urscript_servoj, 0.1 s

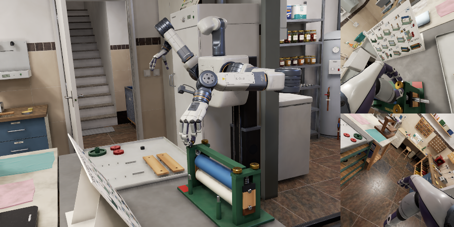R joints 148 15 74 104 68 95 57, 193 -596 379, 0 0 -100, 100 0 0, 96, tips 15 -12 123, 21 106 124, 4 106 125, -13 107 122, -28 104 102. L joints 120 91 -117 106 61 -68 52, 494 549 186, 0 0 -100, -84 -54 -1, 16, tips 14 -31 124, 24 -61 125, 6 -63 125, -10 -43 56, -22 -42 51. Torso joints 746. Base. Camera 914 1488 501, -34 -92 -20, -93 36 -6
servoj([2.5815, 0.2702, 1.2850, 1.8132, 1.1850, 1.6549, 0.9903]) # right
rq_move(0) # right
set_thumb([0.015, -0.012, 0.123]) # right
set_index([0.021, 0.106, 0.124]) # right
set_middle([0.004, 0.106, 0.125]) # right
set_ring([-0.013, 0.107, 0.122]) # right
set_little([-0.028, 0.104, 0.102]) # right
servoj([2.0913, 1.5951, -2.0388, 1.8477, 1.0732, -1.1954, 0.9073]) # left
rq_move(211) # left
set_thumb([0.014, -0.031, 0.124]) # left
set_index([0.024, -0.061, 0.125]) # left
set_middle([0.006, -0.063, 0.125]) # left
set_ring([-0.010, -0.043, 0.056]) # left
set_little([-0.022, -0.042, 0.051]) # left
set_torso([0.746])
set_base([0.000, 0.000, 0.0000])

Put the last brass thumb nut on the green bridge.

servoj([2.0852, 1.5952, -2.0423, 1.8470, 1.0698, -1.1869, 0.9116]) # left
rq_move(251) # left
set_thumb([0.016, -0.046, 0.120]) # left
set_index([0.022, -0.052, 0.122]) # left
set_middle([0.006, -0.057, 0.122]) # left
set_little([-0.021, -0.041, 0.052]) # left
set_base([0.000, 0.000, -0.0002])
